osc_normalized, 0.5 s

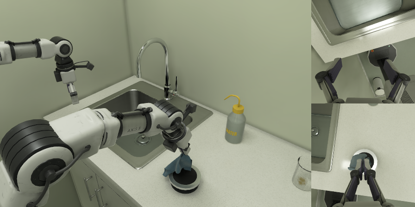R 679 -306 1068, 46 8 -89, 15 -99 -1, 2. L 578 201 1108, 0 0 -100, -35 -94 0, 96. Camera 210 -680 1632, 58 61 -54, 70 -71 -5

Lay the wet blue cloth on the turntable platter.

[0.058, -0.376, -0.178, 0.000, 0.000, 0.000, 0.89, 0.001, -0.003, 0.000, 0.000, 0.000, 0.000, -1.00]
